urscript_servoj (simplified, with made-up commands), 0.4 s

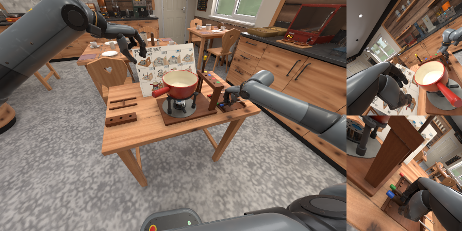R joints 28 81 -30 105 65 -54 20, 616 -408 852, 2 -11 -99, 98 19 0, 9, tips 17 34 123, 25 60 125, 6 59 125, -13 40 58. L joints 75 62 -41 104 91 -59 10, 630 61 1125, 21 -26 -94, -61 72 -34, 26, tips 17 -25 123, 25 -68 125, 6 -68 124, -13 -40 67. Torso joints 531. Base. Camera 131 -11 1287, 70 -9 -71, -13 -99 0
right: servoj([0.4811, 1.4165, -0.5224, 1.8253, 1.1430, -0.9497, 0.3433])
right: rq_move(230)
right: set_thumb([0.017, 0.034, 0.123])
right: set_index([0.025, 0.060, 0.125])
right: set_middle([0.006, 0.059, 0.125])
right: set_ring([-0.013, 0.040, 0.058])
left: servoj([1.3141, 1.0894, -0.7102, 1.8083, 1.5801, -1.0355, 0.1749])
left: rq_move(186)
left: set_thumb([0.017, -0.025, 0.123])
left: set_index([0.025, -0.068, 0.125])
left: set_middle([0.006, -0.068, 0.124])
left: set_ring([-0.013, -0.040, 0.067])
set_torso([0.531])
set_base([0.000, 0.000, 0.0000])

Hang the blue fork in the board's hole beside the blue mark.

right: servoj([0.6125, 1.4498, -0.4146, 1.7700, 1.3843, -1.1058, 0.2775])
right: rq_move(255)
right: set_thumb([0.017, 0.043, 0.121])
right: set_index([0.025, 0.056, 0.124])
right: set_middle([0.006, 0.055, 0.123])
right: set_ring([-0.013, 0.043, 0.056])
left: set_thumb([0.017, -0.026, 0.123])
left: set_index([0.026, -0.068, 0.125])
left: set_middle([0.006, -0.068, 0.125])
